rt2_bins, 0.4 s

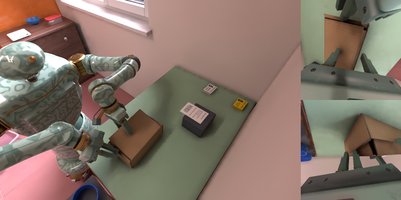R 631 -30 90, 63 33 -70, -46 89 0, 14. L 597 76 98, 32 -4 -95, -94 12 -32, 64. Base. Camera 912 -141 686, -39 53 -75, 84 54 -6

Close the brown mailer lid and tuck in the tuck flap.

0 113 113 158 113 130 128 224 120 129 114 126 122 127 74 128 128 128
